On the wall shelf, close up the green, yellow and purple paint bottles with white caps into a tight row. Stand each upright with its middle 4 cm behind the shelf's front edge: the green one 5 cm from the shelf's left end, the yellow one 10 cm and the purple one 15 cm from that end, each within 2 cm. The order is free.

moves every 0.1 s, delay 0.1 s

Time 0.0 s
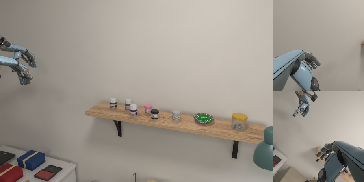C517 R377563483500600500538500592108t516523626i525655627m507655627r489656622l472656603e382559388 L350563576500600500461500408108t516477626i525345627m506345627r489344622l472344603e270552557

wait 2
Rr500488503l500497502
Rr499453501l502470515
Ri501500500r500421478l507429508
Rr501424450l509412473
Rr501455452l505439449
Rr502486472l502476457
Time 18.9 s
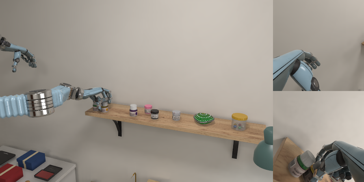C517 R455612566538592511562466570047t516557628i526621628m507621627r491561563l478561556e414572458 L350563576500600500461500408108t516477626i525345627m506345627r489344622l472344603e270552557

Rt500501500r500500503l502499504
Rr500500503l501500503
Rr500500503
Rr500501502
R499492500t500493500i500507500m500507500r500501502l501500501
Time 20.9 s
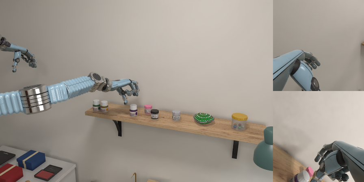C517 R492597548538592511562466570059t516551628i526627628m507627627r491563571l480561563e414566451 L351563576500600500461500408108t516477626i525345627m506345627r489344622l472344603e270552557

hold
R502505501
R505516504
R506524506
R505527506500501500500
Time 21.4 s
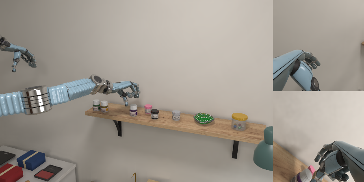C517 R493601549538592511562466570060t516551628i526627628m507627627r491563571l480561563e414568452 L350563576500600500461500408108t516477626i525345627m506345627r489344622l472344603e270552557

R503524505t500501500i500499500m500499500
R501520502t500504500i499498500m500498500r499500498l500500498
R500513500t500501500i500499500m500499500r499500500l500500499
Rt500504500i500497500m500497500r500500499l501500498
Rt500501500i500499500m500499500r500500501l501500501
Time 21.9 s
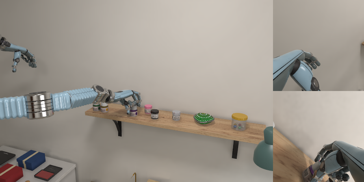C517 R495612551538592511563466570056t516553628i526626628m507626627r490563570l479561562e414574456 L351563576500600500461500408108t516477626i525345627m506345627r489344622l472344603e270552557

Rt500504500i500498500m500497500r500500499l501500499
Rt500509499i500490500m500490500r500500501l501500501
Rt500511499i500488500m500488500
Rt500511499i500488500m500488500
Rt500504501i500501500m500501500
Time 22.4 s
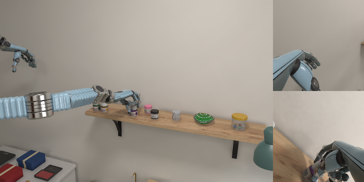C517 R495612551538592511563466570036t516563627i526615628m507615628r491563571l480561563e414574456 L351563576500600500461500408108t516477626i525345627m506345627r489344622l472344603e270552557

Rt500501500i500501499m500501499r500500499l500500499
Rt500502500i499500500m500499499r500500496l501500497
Rt500504499i499496499m500496499l501500496
Rr500500496l501500496
Rt500509498i500492499m500492499r499500496l501500496
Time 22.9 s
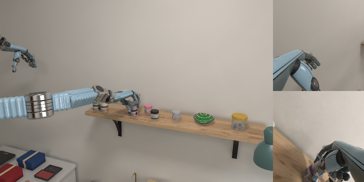C517 R495612551538592511563466570034t516565627i525615627m507615627r491563568l480561559e414574456 L351563576500600500461500408108t516477626i525345627m506345627r489344622l472344603e270552557

Rr499500496
Rr499500496l500500497
Rr500500496l500500497
Rt501508499r500500496l500500497
Rl500501497
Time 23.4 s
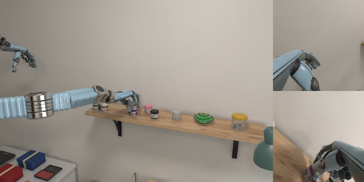C517 R495612551538592511563466570032t516565627i526613627m507614627r491562562l479561554e414574456 L351563576500600500461500408108t516477626i525345627m506345627r489344622l472344603e270552557

Rr499501498l500501497
R498495500
R495487501r499502499
R487485504
R475490508
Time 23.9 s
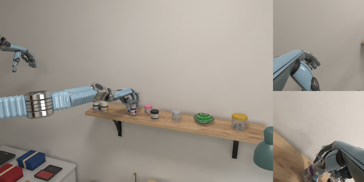C517 R494609551538592511563466570032t516565627i526613627m507614627r490563559l478562552e414573455 L351563576500600500461500408108t516477626i525345627m506345627r489344622l472344603e270552557

R466496512500499500500r500502499
R462500514e500496497
R462502513
R465502512
R471503510
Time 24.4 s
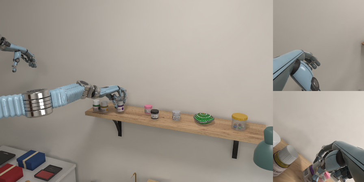C517 R475608558538592511562465570032t516565627i526613627m507614627r490565558l478562551e414571453 L350563576500600500461500408108t516477626i525345627m506345627r489344622l472344603e270551557

R477502508
R485501505
hold
R498499500
hold
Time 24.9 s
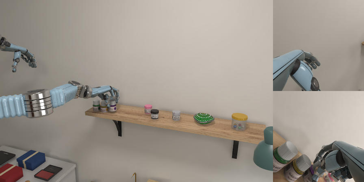C517 R467609561538592511563466570032t516565627i526613627m507614627r490565558l478562551e414571454 L350563576500600500461500408108t516477626i525345627m506345627r489344622l472344603e270551557

hold
hold
R500503499
R500507499
R500508499
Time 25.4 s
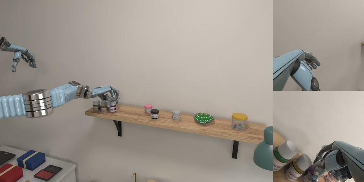C517 R467610561538592511563466570032t516565627i526613627m507614627r490565558l478562551e414571454 L350563576500600500461500408108t516477626i525345627m506345627r489344622l472344603e270551557

R500506500
R499504500
hold
hold
hold
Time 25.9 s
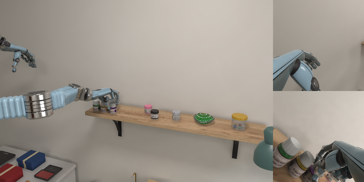C517 R467612561538592511563466570032t516565627i526613627m507614627r490565558l478562551e414573454 L350563576500600500461500408108t516477626i525345627m506345627r489344622l472344603e270552557

hold
Rt501506499i499496500m500495499
Rt500502500i500499500m500498500
Rt500499500i500501500m500501500
Rt500496501i500503500m500503500
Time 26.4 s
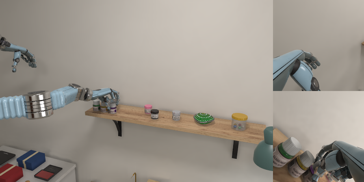C517 R467612561538592511563466570033t516565627i526615627m507615628r490565558l478562551e414573454 L350563576500600500461500408108t516477626i525345627m506345627r489344622l472344603e270552557

Rt500495501i500505500m500505500
Rt500493501i500506500m500506500r500497504l500500502
Rt500495500i499504500m500504500r500497506l501499507
Ri499501500m500501500r500500507l501499505
R500497500t500494500i499506500m500505500r500500505l502498506
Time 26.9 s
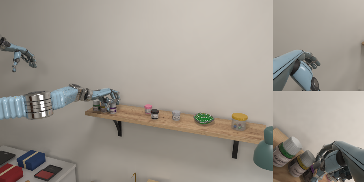C517 R467612561538592511563466570047t516558628i526621627m507621627r491562562l478561556e414573454 L351563576500600500461500408108t516477626i525345627m506345627r489344622l472344603e270552557

R500486500t500487500i500512500m500512500l502499504
R499473499r500500503l501499504
R494463494r500500503l501500502
R489460488l501501502
R481466479r500500503
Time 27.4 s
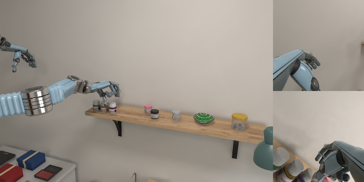C517 R466600559538592511562466570071t516546628i526633627m507633627r491563568l479560561e414569452 L351563576500600500461500408108t516477626i525345627m506345627r489344622l472344603e270551557

R474475471l500501501
R472483467r500500502
R473487469500500501500
R477490474
R482493481
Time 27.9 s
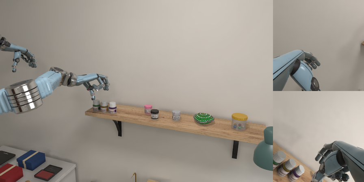C517 R452588544538592512562465570071t516545628i526633627m507633627r491563571l479561562e411559437 L351563576500600500461500408108t516477626i525345627m506345627r489344622l472344603e270551557

R490497490
hold
R500500500
hold
hold
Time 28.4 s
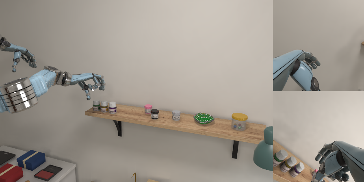C517 R449587540537592512563466570071t516545628i526633627m507633627r491563571l479561562e410557431 L351563576500600500461500408108t516477626i525345627m506345627r489344622l472344603e270552557

hold
hold
hold
hold
hold
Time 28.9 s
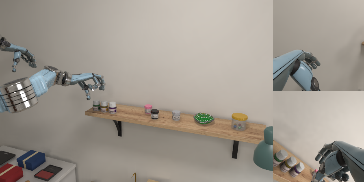C517 R449587540537592511563466570071t516545628i526633627m507633627r491563571l479561562e410557431 L350563576500600500461500408108t516477626i525345627m506345627r489344622l472344603e270552557

hold
hold
hold
hold
hold
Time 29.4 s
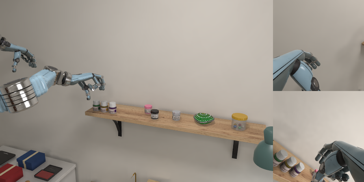C517 R449587540537592511563466570071t516545628i526633627m507633627r491563571l479561562e410557431 L350563576500600500461500408108t516477626i525345627m506345627r489344622l472344603e270552557

done
